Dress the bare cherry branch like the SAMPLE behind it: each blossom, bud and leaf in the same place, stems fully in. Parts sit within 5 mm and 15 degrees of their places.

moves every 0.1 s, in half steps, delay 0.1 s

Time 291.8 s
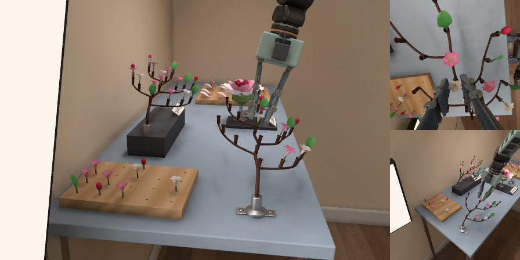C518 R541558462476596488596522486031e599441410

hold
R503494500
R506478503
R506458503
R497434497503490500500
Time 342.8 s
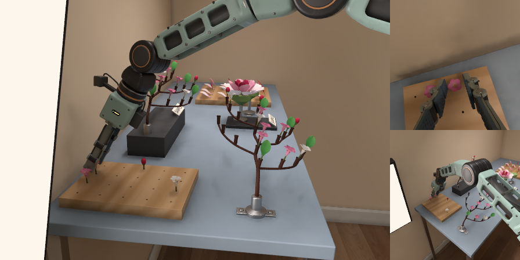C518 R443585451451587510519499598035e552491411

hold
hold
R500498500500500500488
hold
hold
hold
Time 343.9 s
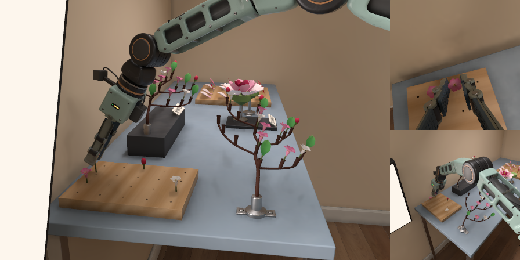C518 R444574451451587511522500598024e553486410

R528420508494526500500
R541428512493532499500
R550432521493536499500
R558438523493538499500
R564450526493538499500
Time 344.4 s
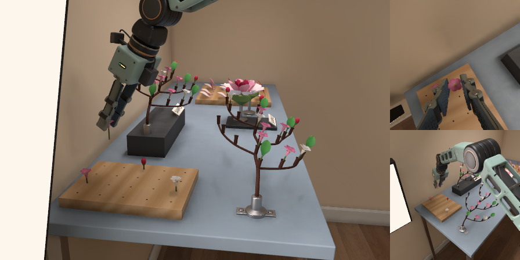C518 R455557455456588519548505587024e560468403

R568458528493538499500
R572466529493538496500
R577472530493536496500
R580478530493538499500
R580484527493538499500
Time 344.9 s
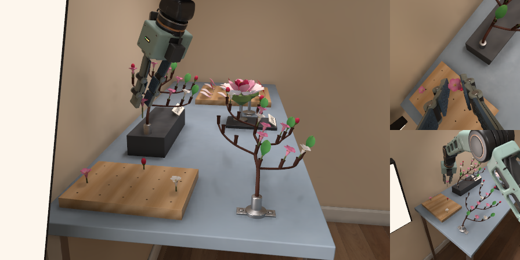C518 R475548463465590528576510565024e568456397

R580488527494536497500
R580492527493536496500
R581494529491538497500
R580494527493538499500
R579498525493536499500
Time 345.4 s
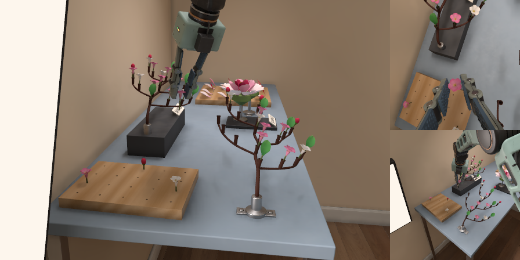C518 R498545471477592532594512533024e575450393

R579500525493536499500
R582500527494538497500
R581500526494536497500
R584504526491536497500
R582506525493534499500
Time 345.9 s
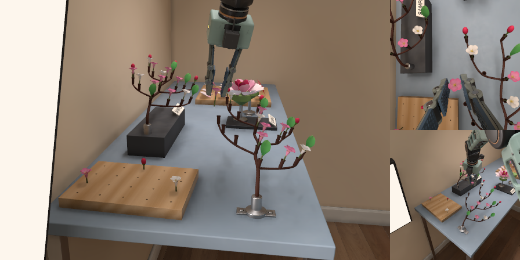C518 R520545478489594531599512498024e579446392

R571508522496524499500
R557512516497516497500
R530508510
R509502503
hold
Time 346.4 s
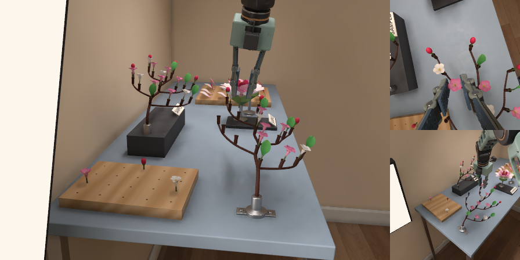C518 R532547481494595530598511485024e582445393

R500500500500500500500
R500502500
R499508499
R499514496
R499520496
R499524496
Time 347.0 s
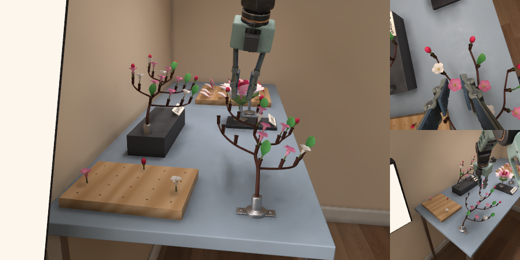C518 R532549481494595530598511485024e581445394

R496524496e486510497
R496522496
R497512497
R501504499
hold
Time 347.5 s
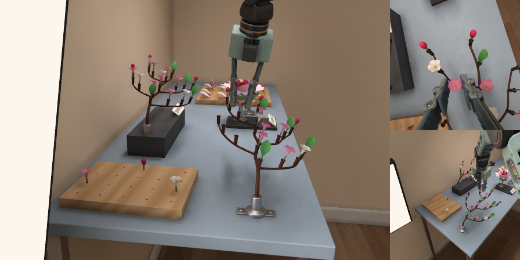C518 R531554480494595531598511485024e579447393

hold
R501504499500500500510
hold
hold
hold
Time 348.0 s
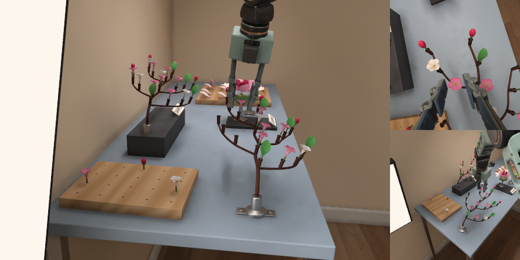C518 R531554480494595531598511485035e579447393

R500492503
R501478504
R501460504499496499500
R494442503499488499500
R480440497500480497500
